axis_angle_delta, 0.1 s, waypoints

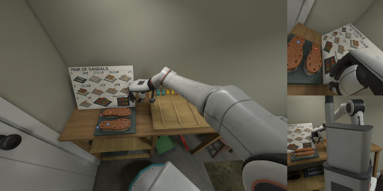R 284 549 888, 2 17 -99, -31 94 15, 13, tips 21 49 176, 34 83 178, 9 84 178, -14 57 94, -31 56 84. Base. Head 43 46. Camera -1 213 1389, 51 47 -72, 68 -73 0

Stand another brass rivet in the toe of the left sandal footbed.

position: 8.6 -5.5 -0.1; rotation: -0.55 -0.80 -0.23 2.1; gripper: 1.4; thumb: 0.0 -0.1 0.0; index: 0.0 0.1 0.0; ring: 0.0 0.0 0.0; little: 0.0 0.0 0.0
base: 0.0 0.0 0.0
head: -0.3 0.0
